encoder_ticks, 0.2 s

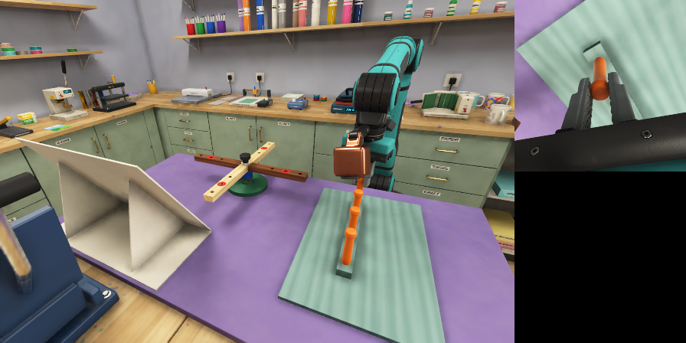R joints -2 1 97 0 81 10, 669 19 102, 0 1 -100, 14 99 1, 19. Camera 1284 119 440, -72 -51 -47, -56 83 -5
2029,2061,3156,2052,2975,2161,19

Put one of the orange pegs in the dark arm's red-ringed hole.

2029,2061,3150,2051,2981,2160,9
